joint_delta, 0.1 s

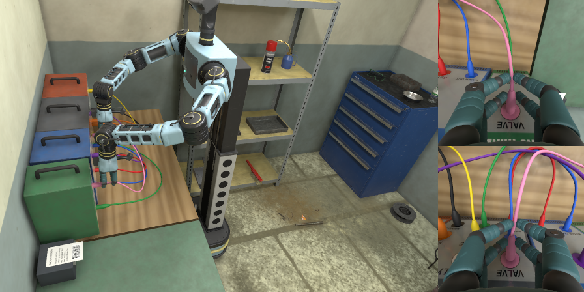R joints 68 7 -81 69 65 -86 -31, 507 15 1056, 5 0 -100, -4 100 0, 2, tips 19 -3 128, 19 15 129, -19 13 131, -19 -12 130. L joints 70 58 -85 85 78 -74 -59, 520 346 1056, 7 1 -100, -6 100 0, 1, tips 19 10 129, 19 -7 129, -19 -12 131, -19 14 132. Torso joints 914. Base. Camera 518 1256 1916, -35 -72 -60, -93 35 13

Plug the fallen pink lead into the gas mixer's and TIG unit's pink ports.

R507483505451501510471498t500521486i500464477m500460470r500539472 L499498501497500500498499t500475484i500536471m500540470r500457468 B500500500
